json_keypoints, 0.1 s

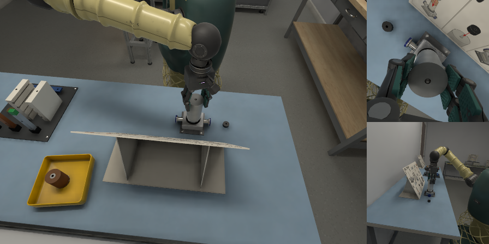R 583 -237 1004, 0 -1 -100, -2 -100 1, 54. Base. Camera 969 -422 1504, -52 19 -83, 31 95 3
{"arm": {"points": [582.9, -235.7, 1123.8, 583.5, -199.5, 1003.6, 581.9, -273.7, 1004.1]}, "base": [0.0, 0.0, 0.000]}

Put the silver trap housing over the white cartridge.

{"arm": {"points": [581.9, -235.5, 1110.9, 582.7, -203.2, 990.7, 581.3, -269.5, 991.2]}, "base": [-0.1, 0.0, 0.000]}
